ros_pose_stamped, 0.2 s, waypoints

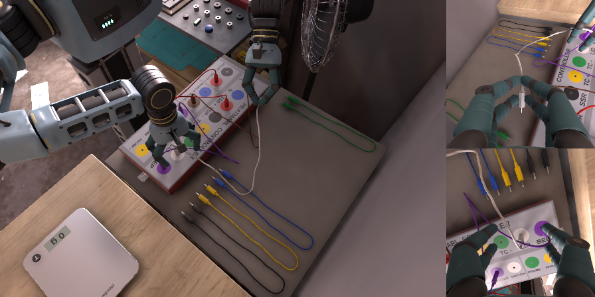R 400 -137 95, 6 -1 -100, -34 -94 -1, 69, tips 19 -44 132, 19 42 132, -19 49 131, -19 -48 131. L 489 86 146, 38 -56 -73, -90 -41 -15, 0, tips 19 7 130, 19 -7 130, -19 -10 131, -19 14 131. Base. Camera 745 -328 751, -34 35 -87, 77 64 -4
right_pose: {position: {x: 0.4004, y: -0.1368, z: 0.0950}, orientation: {x: 0.984, y: -0.173, z: 0.033, w: 0.000}}
right_gripper: {position: 0.0691}
right_thumb: {thumb_x: 0.0186, thumb_y: -0.0437, thumb_z: 0.1319}
right_index: {index_x: 0.0186, index_y: 0.0416, index_z: 0.1320}
right_middle: {middle_x: -0.0186, middle_y: 0.0486, middle_z: 0.1313}
right_ring: {ring_x: -0.0186, ring_y: -0.0485, ring_z: 0.1311}
left_pose: {position: {x: 0.4894, y: 0.0863, z: 0.1464}, orientation: {x: 0.768, y: -0.526, z: 0.341, w: 0.134}}
left_gripper: {position: 0.0000}
left_thumb: {thumb_x: 0.0187, thumb_y: 0.0066, thumb_z: 0.1301}
left_index: {index_x: 0.0186, index_y: -0.0067, index_z: 0.1303}
left_middle: {middle_x: -0.0186, middle_y: -0.0098, middle_z: 0.1310}
left_ring: {ring_x: -0.0186, ring_y: 0.0143, ring_z: 0.1313}
base: {forward: 0.0000, left: 0.0000, turn_left: 0.000}

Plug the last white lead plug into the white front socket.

right_pose: {position: {x: 0.4015, y: -0.1355, z: 0.1615}, orientation: {x: 0.984, y: -0.178, z: 0.028, w: -0.004}}
right_gripper: {position: 0.0847}
right_thumb: {thumb_x: 0.0186, thumb_y: -0.0502, thumb_z: 0.1313}
right_index: {index_x: 0.0186, index_y: 0.0508, index_z: 0.1313}
right_middle: {middle_x: -0.0186, middle_y: 0.0506, middle_z: 0.1313}
right_ring: {ring_x: -0.0186, ring_y: -0.0510, ring_z: 0.1311}
left_pose: {position: {x: 0.4892, y: 0.0866, z: 0.1463}, orientation: {x: 0.768, y: -0.526, z: 0.341, w: 0.134}}
left_thumb: {thumb_x: 0.0187, thumb_y: 0.0053, thumb_z: 0.1291}
left_index: {index_x: 0.0186, index_y: -0.0042, index_z: 0.1291}
left_middle: {middle_x: -0.0186, middle_y: -0.0041, middle_z: 0.1296}
left_ring: {ring_x: -0.0186, ring_y: 0.0078, ring_z: 0.1292}
